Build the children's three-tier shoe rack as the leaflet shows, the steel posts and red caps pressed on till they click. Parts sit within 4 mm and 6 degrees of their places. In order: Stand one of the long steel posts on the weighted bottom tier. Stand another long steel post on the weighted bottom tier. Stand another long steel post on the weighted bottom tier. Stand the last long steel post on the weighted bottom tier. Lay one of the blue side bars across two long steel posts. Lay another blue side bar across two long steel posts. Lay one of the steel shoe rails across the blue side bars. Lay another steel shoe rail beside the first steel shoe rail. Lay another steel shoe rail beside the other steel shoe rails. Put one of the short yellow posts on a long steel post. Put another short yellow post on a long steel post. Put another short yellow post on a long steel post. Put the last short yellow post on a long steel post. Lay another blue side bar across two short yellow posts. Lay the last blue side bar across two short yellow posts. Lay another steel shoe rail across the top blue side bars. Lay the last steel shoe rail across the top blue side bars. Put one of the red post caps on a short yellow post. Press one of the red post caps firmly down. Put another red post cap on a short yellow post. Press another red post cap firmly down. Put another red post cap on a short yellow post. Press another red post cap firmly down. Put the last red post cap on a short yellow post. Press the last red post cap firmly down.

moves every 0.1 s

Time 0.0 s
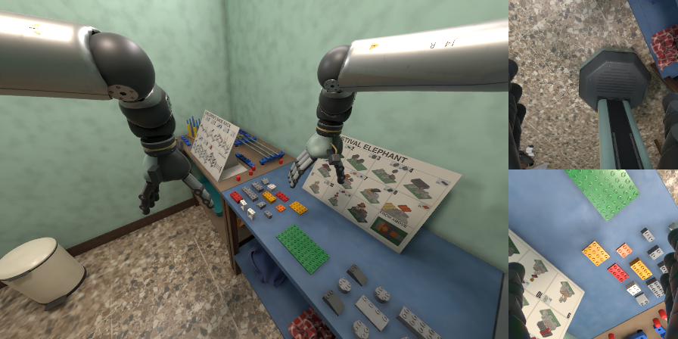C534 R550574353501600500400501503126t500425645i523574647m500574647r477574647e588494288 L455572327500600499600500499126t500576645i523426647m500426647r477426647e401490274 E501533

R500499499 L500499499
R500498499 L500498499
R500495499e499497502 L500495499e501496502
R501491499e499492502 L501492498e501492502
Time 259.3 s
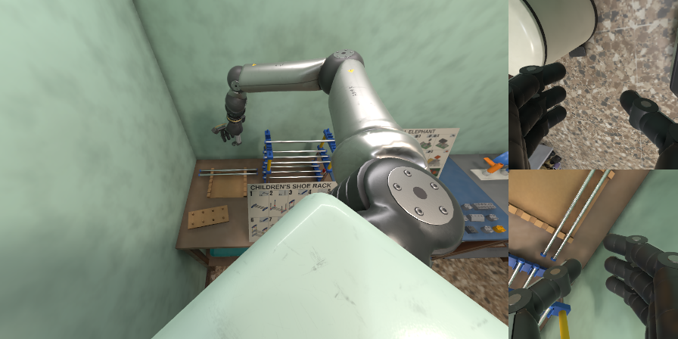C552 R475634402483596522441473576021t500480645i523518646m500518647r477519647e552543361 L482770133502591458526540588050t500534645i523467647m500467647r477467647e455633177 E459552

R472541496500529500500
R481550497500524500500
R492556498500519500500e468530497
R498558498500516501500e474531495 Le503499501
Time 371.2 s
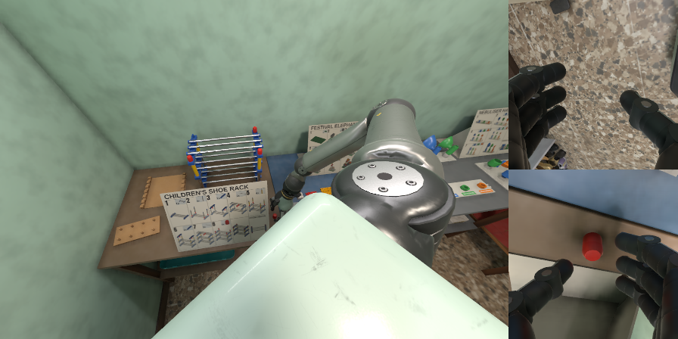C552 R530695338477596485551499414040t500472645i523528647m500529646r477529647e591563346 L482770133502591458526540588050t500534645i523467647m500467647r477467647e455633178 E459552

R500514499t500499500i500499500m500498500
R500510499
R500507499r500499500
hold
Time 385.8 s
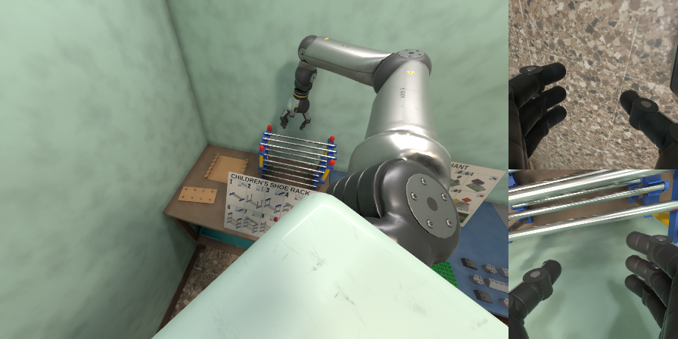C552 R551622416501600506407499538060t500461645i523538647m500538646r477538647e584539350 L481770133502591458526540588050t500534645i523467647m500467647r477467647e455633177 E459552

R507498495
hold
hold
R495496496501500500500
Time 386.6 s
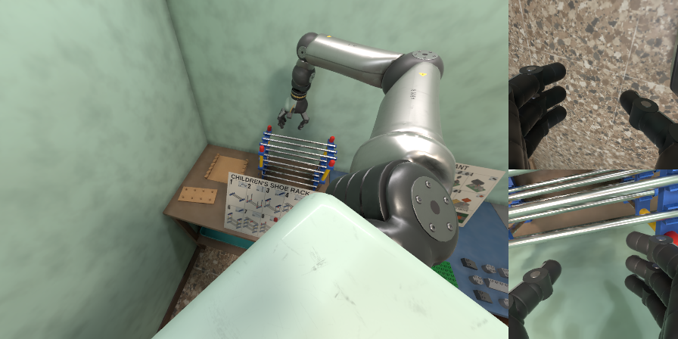C552 R544618412502599513407497537060t500461645i523538647m500538646r477538647e588539348 L482770133502591458526540588050t500534645i523467647m500467647r477467647e456633177 E459552

R463482481509500500500e499491499
R463481481509500499500e495488501
R463481481509500499500e491486503
R465482482508500500500e488485504
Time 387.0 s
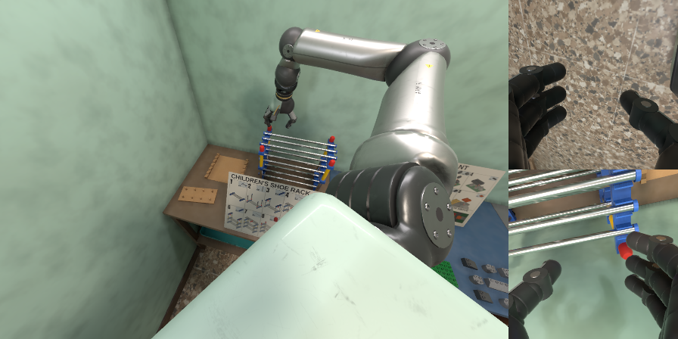C552 R529610405504596526407493537060t500461645i523538647m500538646r477538647e587533348 L482770133502591458526540588050t500534645i523467647m500467647r477467647e456633177 E459552

R468484484507500500500e485485505
R477488487505500500500e488489504
R485492491503500500500e492492502
R494496495
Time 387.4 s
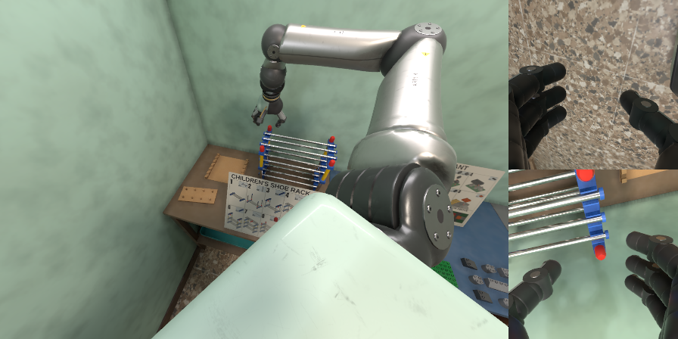C552 R518605400504594535407490536060t500461645i523538647m500538646r477538647e581528350 L482770133502591458526540588050t500534645i523467647m500467647r477467647e456633178 E459552

hold
hold
hold
hold
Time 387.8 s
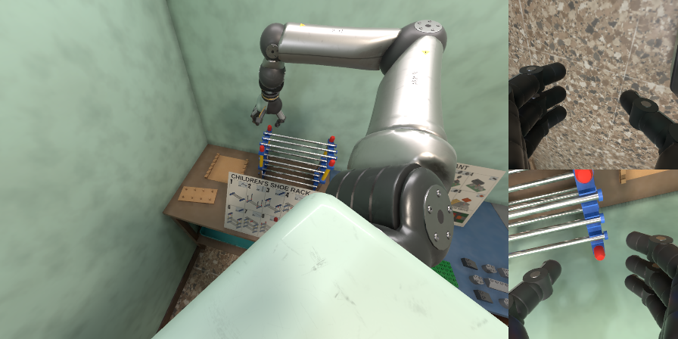C552 R518604400504594534407490536060t500461645i523538647m500538646r477538647e581528350 L482769133502591458526540588050t500534645i523467647m500467647r477467647e455633177 E459552

R499498498501500500500
hold
hold
hold
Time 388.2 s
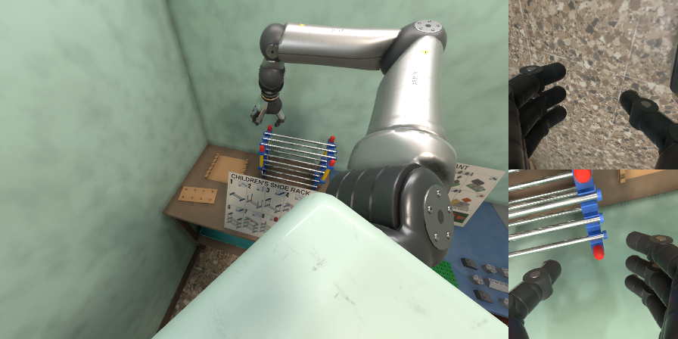C552 R517604400504594535407490536060t500461645i523538647m500538646r477538647e581528350 L482770133502591458526540588050t500534645i523467647m500467647r477467647e455633177 E459552

hold
hold
hold
hold
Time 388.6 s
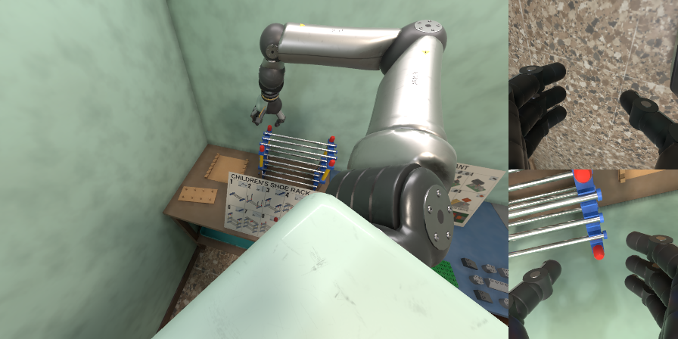C552 R517604400504594535407490536060t500461645i523538647m500538646r477538647e581528350 L482770133502591458526540588050t500534645i523467647m500467647r477467647e455633177 E459552

hold
hold
hold
hold
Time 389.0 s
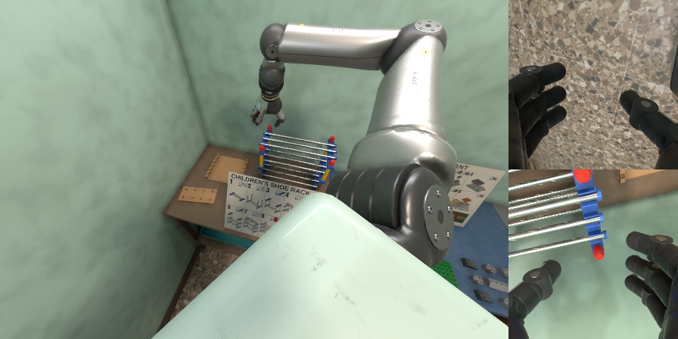C552 R517604400504594535407490536060t500461645i523538647m500538646r477538647e581528350 L482770133502591458526540588050t500534645i523467647m500467647r477467647e455633177 E459552

done
